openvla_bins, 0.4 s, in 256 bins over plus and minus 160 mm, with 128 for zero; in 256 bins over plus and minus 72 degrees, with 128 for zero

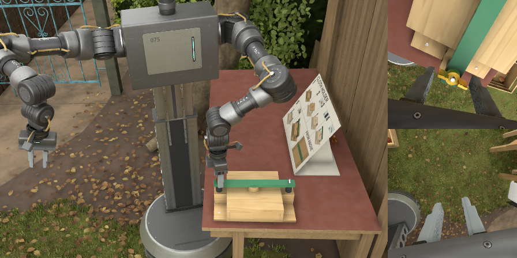R -524 115 1297, -21 82 54, -96 -6 -28, 31. L 96 192 1489, 6 80 60, 16 58 -80, 56. Base. Camera 1968, -5 -80 -59

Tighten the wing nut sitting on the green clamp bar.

128 128 128 128 128 128 71 128 128 128 123 66 81 131 128 128 128
